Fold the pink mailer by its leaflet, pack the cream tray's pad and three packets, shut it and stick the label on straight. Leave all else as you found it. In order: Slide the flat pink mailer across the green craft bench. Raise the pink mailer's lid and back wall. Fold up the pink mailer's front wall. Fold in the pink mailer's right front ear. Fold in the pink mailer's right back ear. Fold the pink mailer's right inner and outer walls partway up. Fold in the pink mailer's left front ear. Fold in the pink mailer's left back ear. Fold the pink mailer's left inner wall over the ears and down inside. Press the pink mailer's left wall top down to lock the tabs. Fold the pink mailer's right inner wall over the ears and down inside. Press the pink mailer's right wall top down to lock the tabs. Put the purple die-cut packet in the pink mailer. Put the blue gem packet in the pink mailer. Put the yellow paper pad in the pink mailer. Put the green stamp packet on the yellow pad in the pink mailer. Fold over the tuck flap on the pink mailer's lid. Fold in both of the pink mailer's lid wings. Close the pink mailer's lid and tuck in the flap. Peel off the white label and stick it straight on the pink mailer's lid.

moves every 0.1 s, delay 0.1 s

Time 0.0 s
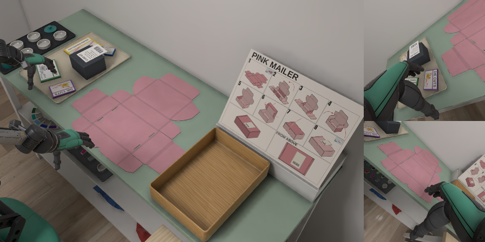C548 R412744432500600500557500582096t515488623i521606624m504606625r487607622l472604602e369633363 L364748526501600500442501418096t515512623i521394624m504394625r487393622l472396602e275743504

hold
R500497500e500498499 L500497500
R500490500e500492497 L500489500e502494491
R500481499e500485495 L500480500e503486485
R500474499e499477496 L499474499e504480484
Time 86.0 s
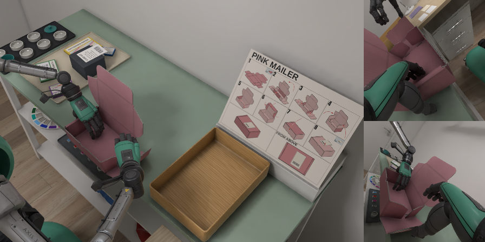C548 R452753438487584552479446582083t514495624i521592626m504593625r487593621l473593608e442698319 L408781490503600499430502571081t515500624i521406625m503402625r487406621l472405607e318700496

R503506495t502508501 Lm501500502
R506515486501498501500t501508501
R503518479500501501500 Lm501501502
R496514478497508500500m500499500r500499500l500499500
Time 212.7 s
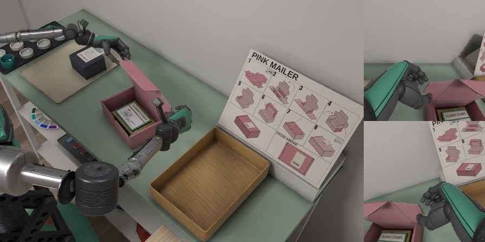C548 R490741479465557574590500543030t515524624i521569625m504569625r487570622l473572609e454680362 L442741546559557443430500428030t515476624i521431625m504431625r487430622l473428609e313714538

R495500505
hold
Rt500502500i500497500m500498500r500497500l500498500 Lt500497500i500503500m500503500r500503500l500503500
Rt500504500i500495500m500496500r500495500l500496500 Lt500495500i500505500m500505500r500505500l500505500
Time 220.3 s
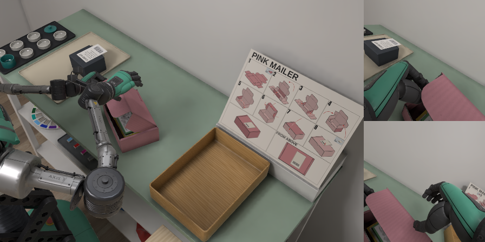C548 R446726495517589542546455576061t515509624i521585625m504584625r488585622l472587609e455696377 L432753520582557507509500400000t515465625i522450625m504450625r487447621l473452610e314745510

R493498510
hold
hold
hold
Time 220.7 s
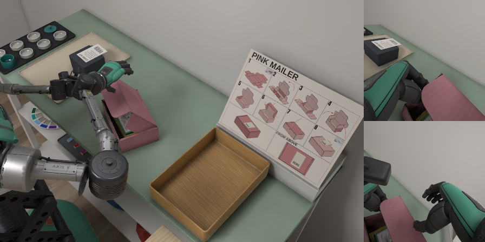C548 R443725500521588542538453580061t515509624i521585625m504584625r488585622l472587609e455696380 L432753520582557507509500400000t515465625i522450625m504450625r487447621l473452610e314745510

R497507501500505500500 Lt499490497i499502499m500500499
R493514501500511500500 Lt500482494i499506498m500502499r500501500
R490518501500513500500 Lt501473489i498511496m500504498r501502499
R491516502500512500500 Lt501476491i499511496m500504498
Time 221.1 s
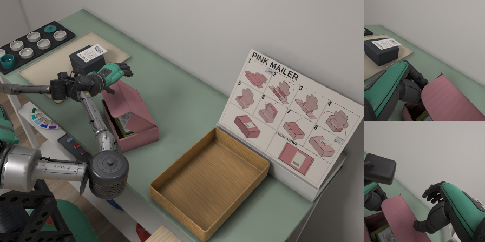C548 R441728500525588540546453575061t515509624i521585625m504584625r488585622l472587609e454700384 L432753519582557507509500400000t515464625i521450626m504451624r487447621l473452610e314745510

R494510501500508500500 L499498503t500493498i500504498m500501499r500499500
L499496504t500503501i501501500m500499500
R500501500 L499495503t500503500i500499500m500498500r499497501l500498500
L498496501t500503500i500498501m500497501r500497500l500497500
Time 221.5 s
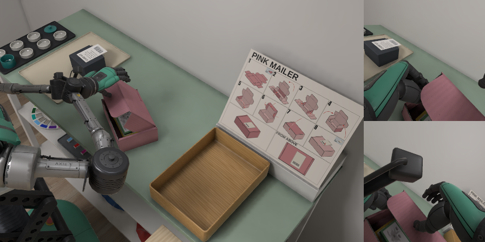C548 R439732500528588538553453571060t515510624i521585625m504584625r488585622l472587609e453702388 L431753520582557507509500400000t515465625i522450626m504451624r488448621l473452610e314745511

Rt500499500 L488497496t500502499i500496501m500496500r500496500l500496500
L477497492501501500500t500504499i500497499m500492500r500494500l499494500
L471496494501504502500t500510499i499486501m500489500r500489501l500483500
L473494500500509503500t500501500i500491501m500496501r500498501l500494500
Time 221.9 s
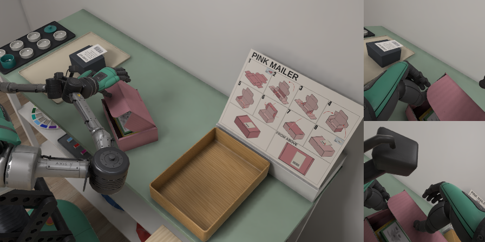C548 R439732500528588537553453571060t515510624i521585625m504584625r488585622l472587609e453702388 L427752519582557507508500400007t515469625i521448626m504446624r488443621l473447609e309744511

L477492510500517506500t500503500i500490500m500494501r500495500l500492500e464461534
L481490518501524509500t500505500i500491499m500491501r500493500l501492500e463442545
L485489522503528510500t500512500i500486499m500485500r500488500l498484500e467428546
L489490521504530510500t500516500i500483500m500484500r500485500l499484500
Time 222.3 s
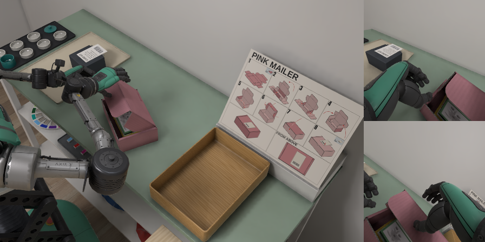C548 R439732500528588537553453571060t515510624i521585625m504584625r488585622l472587609e453703388 L417749521577564491487501401023t515475624i521436626m504437625r487436621l472436610e295729523

Rt500499500 L493492520506531509500t500515500i500485500m500486500r500488500l501486500
L497494519508531508500t500508500m500489500r500488500
L500496519510530506500t500502500m500494500l501494499
L502497519510530506500l500496499
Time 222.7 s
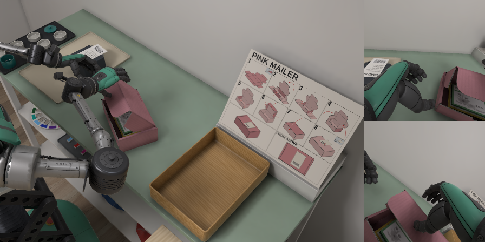C548 R439732500528588537553453571060t515509624i521585625m504584625r488585622l472587609e454703388 L413747528558575468447505415058t515491625i521417626m504418625r487419622l473417610e288702535

L503497519510528505500
L504496518510527505500
L505496517510527505500
L508496516511529504500
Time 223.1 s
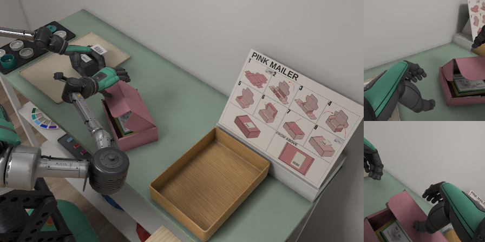C548 R439732500528588537553453571060t515509624i521585625m504584625r488585622l472587609e454703388 L413746536534585460415510447059t515491625i521416626m504416625r487415622l473413609e292699538

L513496513513530502500
L518497511514529500500
L522498509516528498500e539519503
L525500508517527497500
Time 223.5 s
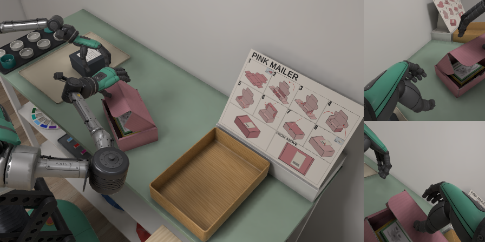C548 R439732500528588537553453571060t515509624i521585625m504584625r488585622l472587609e454703388 L418745542517593466402513487059t515491625i521416626m504416625r487415622l473413609e306709539

L528499506518527495500
L529499506518527495500
L529499506518527495500
L529498505517527495500
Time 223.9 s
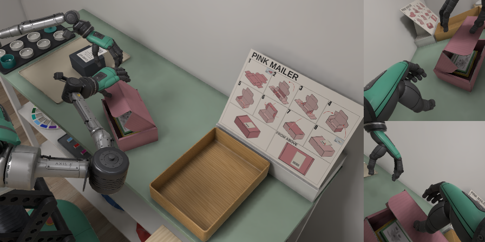C548 R439732500528588537553453571060t515509624i521585625m504584625r488585622l472587609e453703388 L428745545513598482404517523059t515491625i521416626m504416625r487415622l473413609e319712539

L530499503517527495500
L531500500517526494500
R501500499500505500500 L534506492516525492500
R502500498500512499500 L536513482514524490500
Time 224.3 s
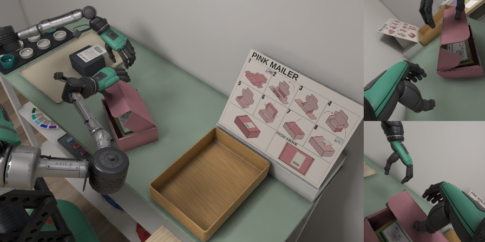C548 R439732500528588537553453571060t515509624i521585625m504584625r488585622l472587609e453703388 L442745547518598502425512564059t515491625i521416626m504416625r487415622l473413609e342712536

R502500498500516499500e496503521 L537521473512522489500
R502500498500517500500 L537526467510520488500
R502499498500517500500t499499499 L532529466507516490500
R501500497500517499500 L524531470505512492500
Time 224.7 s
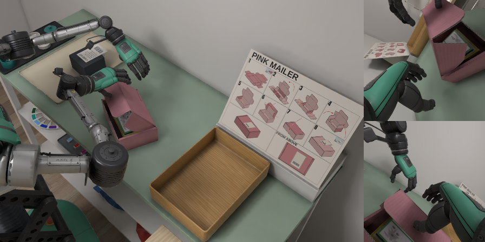C548 R441732499535588531565453559060t515509624i521585625m504584625r488585622l472587609e452704395 L456752538532594510447510584059t515491625i521416626m504416625r487415622l473413609e352714530

R501500497500517499500 L514532476503507495500
R501500498500517499500 L506532482
R501499499500513500500 L502524488e500507495
Rt500500501
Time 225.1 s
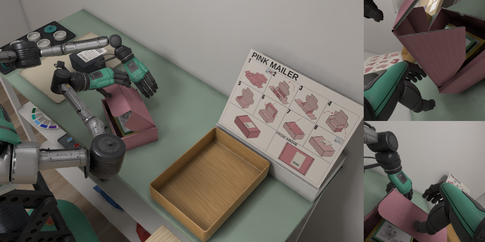C548 R442732498542588522579453540061t514509623i521585625m504584625r488585622l472587609e448707405 L463767527540591510457509590059t515491625i521416626m504416625r487415622l473413609e357720524

Rt501500501 L500501499
hold
hold
Rt501501500
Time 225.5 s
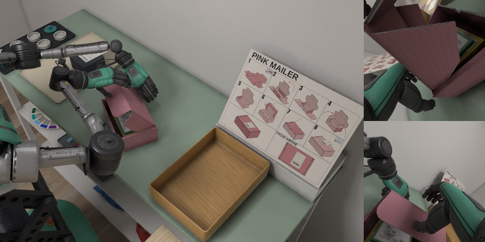C548 R442732497542588520580453538061t515509624i521585625m504584625r488585622l472587609e448707406 L464768526540591510457509590059t515491625i521416626m504416625r487415622l473413609e357720524

hold
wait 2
R495507498500501499500 L494500496
R489514496500502499500e496504505 L488500493
R489521497 L489500495
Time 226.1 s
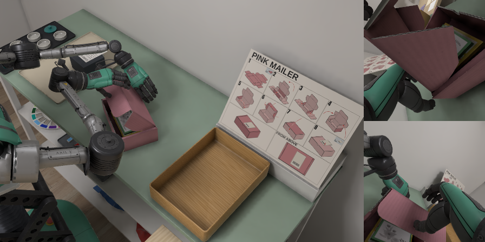C548 R440735497543588520580453537059t515510624i521585625m504584625r488585622l472587609e447708406 L461768525540591510457509590059t515491625i521416626m504416625r487415622l473413609e354721525

R495523499
R501526500 L500500499500501500500i500499500
R506526501t500499500
R510525503
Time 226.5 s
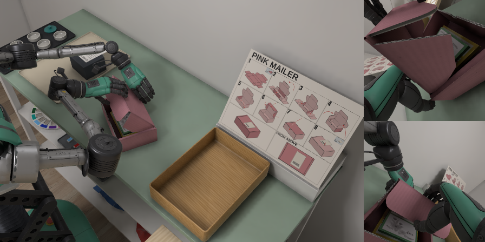C548 R439744497543588520580453536060t516510624i521585625m504585625r488585622l472587609e445712406 L460768524540591510458509590059t515491625i521416626m504416625r487415622l473413609e353721525

R510523504t500498500i500499500e499504498
R507515503t500499501m500499500
hold
Rt500505500m500499500l500495500 L500500500i501499500
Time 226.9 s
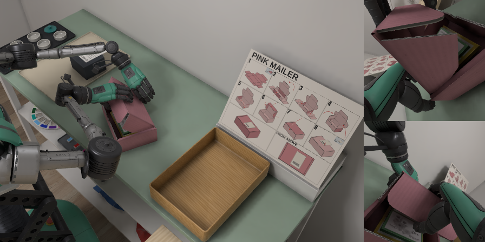C548 R442750498544588520580452536065t515506625i521586625m504586625r488586622l472587609e445713405 L460768524540591510458509590059t515491625i521416626m504416625r487415622l473413609e353721525

Rt500511500i500495501m500498500 Li501499499
R500502500499500501500t501517498i500492500m500496499
R501509500498500504500t501519498i500488500m500494499r500497500
R501516500496500508500t501514499i500489500l500498500 Li501499500
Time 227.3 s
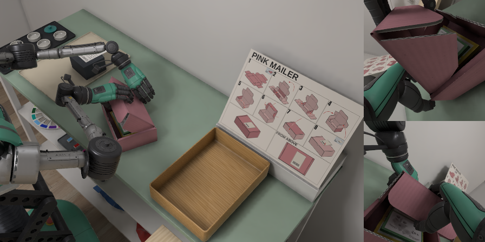C548 R442750498543588519580452536060t515512624i521586625m504587625r488586622l472583609e445713405 L460768524540591510458509590059t515491625i521416625m504416625r487415622l473413609e353721525

R500519499494500513500t500508500i500492500m500496500r500498500
R498519499493500517500t500504500i500493500m500496500r500499500l500498500
R497519498491500521500t500504500i500493500r500499500l500499500
R496520498490501524500t500509499i499489500m501491500
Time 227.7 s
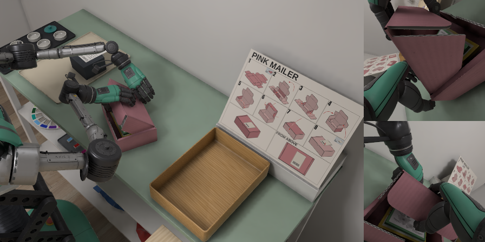C548 R442755498531594514586466539068t515509624i521591625m503591624r488590621l472584609e445714405 L460768524540591510458509590060t515491625i521416625m504416625r487415622l473413609e353721525

R495518497490501524500t500515499i499485500m501490500r500497500e499503499 Li501500501
R493513496491500522500t500508500i499495500m500497501e500501500
R493511496491500521500t500507500i500496500 Li500500501
R494512497491500520500t500508500r500499500
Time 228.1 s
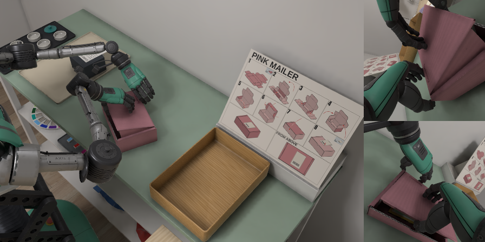C548 R439760497502600501591498541069t515507625i521589625m504592624r488586621l472582609e445715404 L460768524540591510458509590060t515491625i521415626m504416625r487415622l473413609e353721525

R496511498493500514500t500513499i500491500
Ri500494500m500493500r500498500l500503501
Rt500493500i500502500m500498500r500499500l501502501
Rl501502500
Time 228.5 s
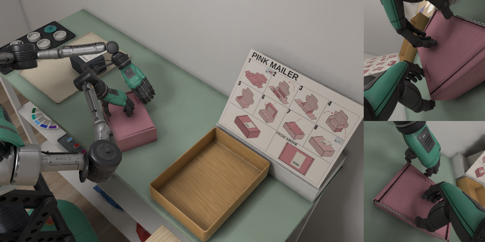C548 R438762496491599495591511540049t515519624i521580625m504585625r488585621l472585609e444716405 L461768524540591510458509590060t515491625i521415626m504416625r487415622l473413609e353721525

Ri500504501m501499501l500502500 Li500501499
Rt500497500i500504501
R500500500500500500500 Li501501499
Ri500504500
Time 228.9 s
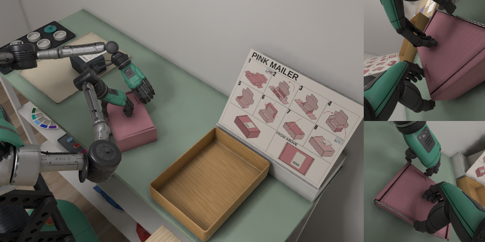C548 R437762496490599495591511540059t515509624i521582626m504584626r488585621l473587609e444716405 L460768524540591510458509590059t515491625i521416625m504416625r487415622l473413609e353721525

Ri500505500
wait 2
R502499500502500495500m499500500
R503498500504500492500i500505500 L500500501i500500501
R502499500501500498500i500502500
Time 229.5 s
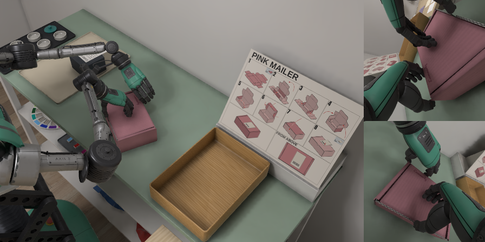C548 R437762496492600496591508541060t515509624i521585626m504584626r488585621l473587609e444716405 L460768524540591510458509590059t515491625i521416625m504416625r487415622l473413609e353721525

R499502500497500507500i500498500 L500500500i500500501
R498502500496500508500
Ri500497500
Ri501495500
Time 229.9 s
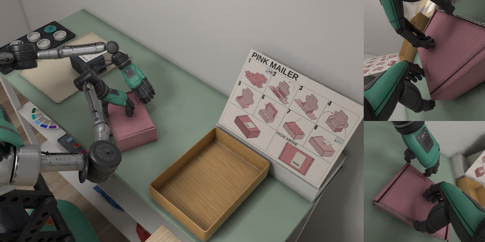C548 R438762496490599495591511540062t515509624i520588626m504584626r488585621l473587609e444716405 L461768524540591510458509590060t515491625i521416626m504416625r487415622l473413609e353721525

Ri501494500
R498501498i501494500
R492496492i500495500 Li500500499
R486491487i500496500
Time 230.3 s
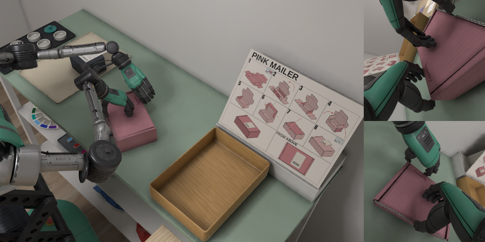C548 R437762495489599495591512540060t515509624i521584625m504584626r488585621l473587609e444716405 L461768524540591510458509590060t515491625i521416626m504416625r487415622l473413609e353721525

R480491486i499500500
R477496487i500502500 L499496501
R480503490e499503498 L499478507499498500500
R487507494 L497459514498496501500
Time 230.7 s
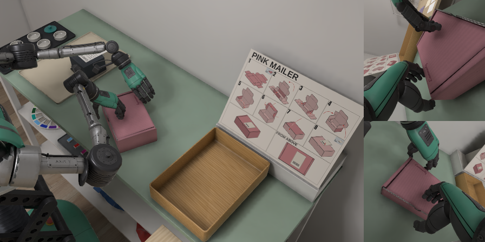C548 R429759490489599495591512540059t515509624i521583625m504584626r488585621l473587609e444718402 L460767525540591510458509590060t515491625i521416625m504416625r487415622l473413609e353721525

R493510498i500501500 L488453521495490503500
R498508498500499501500 L476459525492484506500
R504489497501496500500 L466466528489479507500
R510468494502492498500t500503500i500497500m500497500r500497500l500498500 L461469529488477508500
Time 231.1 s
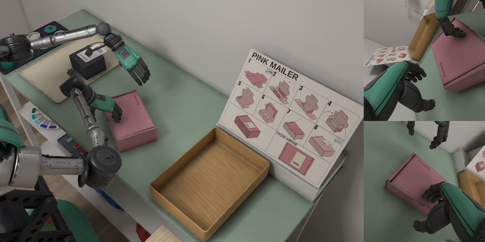C548 R427761488489599495590512542060t515509624i521584625m504584626r488585621l473587609e444718401 L452748535532594508439515578060t515491625i521416625m504416625r487415622l473413609e344716533

R517459494504486495500t500505500i500495500m500495500r500495500l500496500 L460470530487475508500
R522462493506480494500t500505500i500495500m500495500r500495500 L460469529486475508500e460485516
R525467492507476493500t500505500i500495500m500495500r500495500l500497500e516478463 L460470528486474509500
R526469492508474492500t500504500i500495500m500495500r500495500l500497500e513478458 L463471526487476509500
